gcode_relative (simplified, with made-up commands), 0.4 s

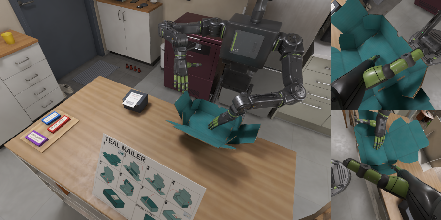R 409 -261 1033, -27 -21 -94, 73 59 -34, 96, tips 123 17 43, 26 141 99, 4 150 105, -17 142 100, -38 122 86. L 502 94 889, -6 44 -90, 2 90 44, 96, tips 123 -19 41, 26 -143 97, 4 -154 101, -18 -145 97, -38 -123 85. Base. Camera 1264 99 1702, -62 -33 -71, -50 87 3

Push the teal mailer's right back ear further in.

T1 G91 G1 X53.2 Y34.8 Z-10.1 A5.3 B-0.3 C14.3 S75.7
T1 M100 (thumb) -97.0 -13.0 65.5
T1 M100 (index) -2.5 -41.7 14.1
T1 M100 (middle) -0.5 -34.4 10.2
T1 M100 (ring) 1.9 -30.9 10.3
T1 M100 (little) 5.3 -16.8 12.1
T2 G91 G1 X0.3 Y0.1 Z-0.2
T2 M100 (middle) 0.0 -3.3 -2.5
